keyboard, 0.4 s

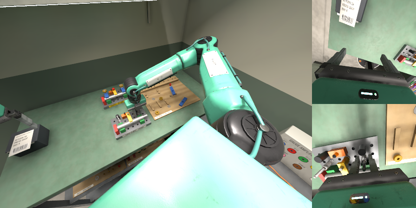R -113 529 394, 0 100 0, 88 0 48, 27. L -510 351 161, 0 100 0, 77 0 64, 110. Base. Head -40 48. Camera 1444, 0 75 66, 100 0 0

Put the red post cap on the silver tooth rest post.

R> d1 r39 w3
